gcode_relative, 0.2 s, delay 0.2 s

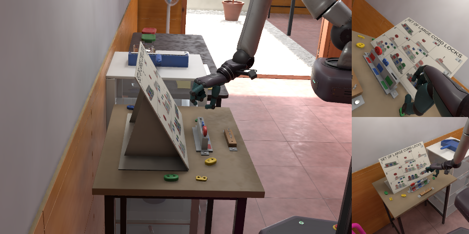R 517 111 843, 28 27 -92, 69 61 39, 23, tips 17 21 107, 16 73 108, 6 43 74, -10 40 67, -21 39 60. Base. Camera 359 1542 1373, 15 -92 -37, -98 -18 4

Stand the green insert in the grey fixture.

G91 G1 X0.6 Y-5.4 Z-4.8 A2.3 B4.5 C-6.5 S22.6
